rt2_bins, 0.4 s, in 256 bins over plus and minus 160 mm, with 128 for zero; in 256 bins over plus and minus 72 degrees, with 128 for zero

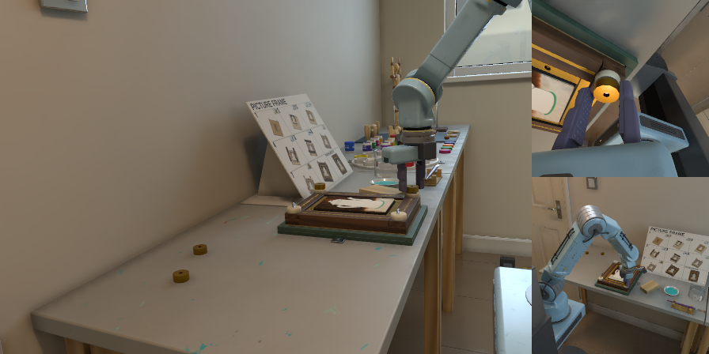R 332 -298 69, 0 0 -100, -72 -69 0, 32. Base. Camera 203 691 304, 44 -87 -20, -90 -43 -7

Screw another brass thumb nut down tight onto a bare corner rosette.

0 130 128 128 129 127 148 254 128 128 128
